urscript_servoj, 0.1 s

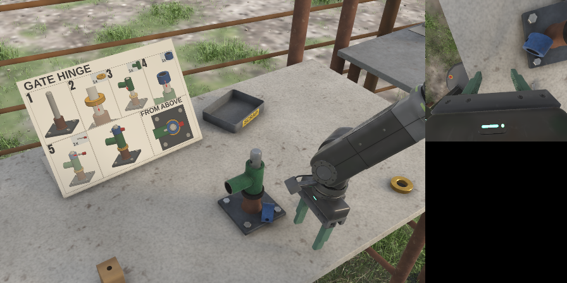R joints -7 38 105 15 30 -59, 478 17 34, 11 14 -98, 80 -60 0, 66. Torso joints 481. Camera 363 615 742, 40 -67 -62, -86 -52 0
servoj([-0.1212, 0.6613, 1.8353, 0.2605, 0.5308, -1.0277])
rq_move(102)
set_torso([0.481])

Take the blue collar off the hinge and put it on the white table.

servoj([-0.0388, 0.6446, 1.8843, 0.5353, 0.4362, -1.2376])
